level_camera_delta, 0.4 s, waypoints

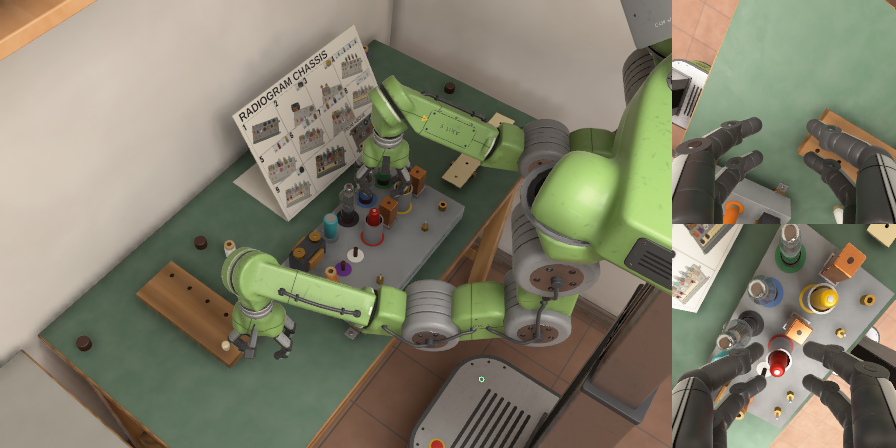R 106 1132 927, -2 100 3, 100 2 -5, 36, tips 19 -26 147, 18 26 147, -18 26 147, -18 -26 147. L -128 1194 583, 1 100 0, -99 1 14, 42, tips 18 29 147, 18 -29 147, -18 -29 146, -18 28 147. Base. Camera 1341, 1 81 59, 100 -1 0

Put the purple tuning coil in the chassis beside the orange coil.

R582514632506493500500i500499500m500500500r500500500 L500500500500500500501t500501500i500500500m500500500r500500500 B500500500
